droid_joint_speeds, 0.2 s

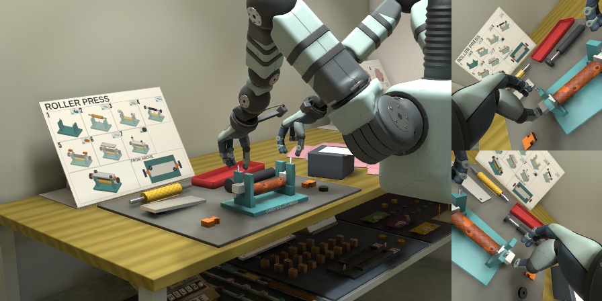R joints 151 8 33 125 31 7 21, 479 -89 134, 2 14 -99, 99 -12 0, 36, tips 12 15 104, 20 64 105, 5 64 105, -8 34 55. L joints 146 18 32 120 26 5 -2, 500 99 132, -2 -13 -99, -99 11 1, 36, tips 13 -15 104, 20 -64 105, 6 -63 105, -8 -34 56. Torso joints 669. Base. Camera -460 1219 493, 65 -73 -22, -75 -66 -2

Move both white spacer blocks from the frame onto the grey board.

[-0.29, -0.11, -0.07, 0.02, -0.02, 0.32, 0.11, 0.56, 0.000, 0.000, 0.000, 0.000, 0.000, 0.000, 0.000, 0.000, 0.000, 0.000, 0.000, 0.000, -0.27, -0.05, -0.07, 0.03, -0.09, 0.31, -0.03, 0.56, 0.000, 0.000, 0.000, 0.000, 0.000, 0.000, 0.000, 0.000, 0.000, 0.000, 0.000, 0.000, 0.000, 0.000, 0.000, 0.00]
